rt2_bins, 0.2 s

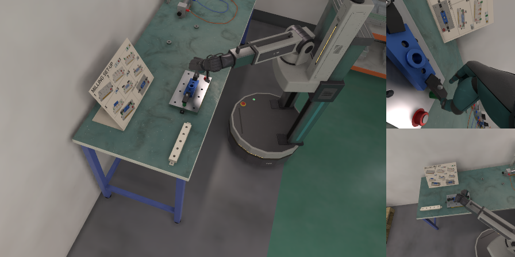R 650 140 94, -15 -49 -86, 95 -31 2, 23, tips 15 18 122, 15 76 123, 6 36 86, -8 31 78, -18 32 70. Base. Camera 788 1432 1415, -7 -55 -83, -100 2 7

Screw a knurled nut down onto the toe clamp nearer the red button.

0 127 96 138 136 126 138 190 128 128 128 128 128 128 128 128 128 128 128 128 128 128 128 128 128 128
